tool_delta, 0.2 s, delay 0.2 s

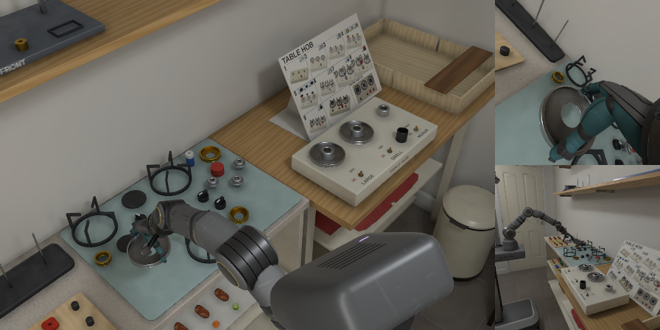R -275 1054 882, -1 100 0, -72 -1 69, 81, tips 13 -20 98, 18 97 100, 4 96 102. Base. Camera 1159, -2 66 75, 100 3 0

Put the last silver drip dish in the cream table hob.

R421481470500500501500t498506502i500490504m500492502 B500500500
